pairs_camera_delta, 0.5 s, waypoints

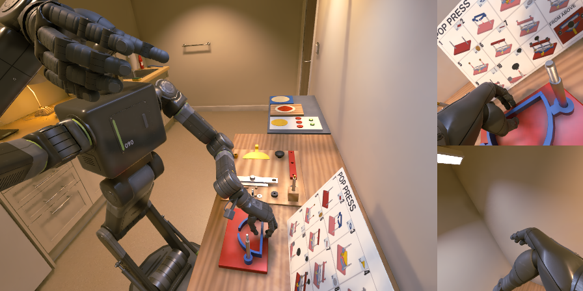R -80 -97 245, 95 32 6, -6 34 -94, 96, tips 15 -12 123, 21 106 124, 4 106 125, -13 107 122, -28 104 102. L 150 303 800, 12 87 48, -97 0 23, 22, tips 15 -28 125, 24 -65 125, 7 -66 125, -10 -41 64, -21 -38 59. Base. Camera 716, -10 -86 -50

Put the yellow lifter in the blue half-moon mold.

R: position x=+0 y=+0 z=+0 rotation rx=-0.1 ry=+0.0 rz=+0.0 | L: position x=-2 y=-25 z=-15 grip=-1 thumb thumb_x=+0 thumb_y=+0 thumb_z=+0 index index_x=+0 index_y=+0 index_z=+1 middle middle_x=+0 middle_y=+0 middle_z=+0 ring ring_x=+0 ring_y=+1 ring_z=+1 little little_x=+1 little_y=+0 little_z=+1 | base forward=+0 left=+0 turn_left=+0.0
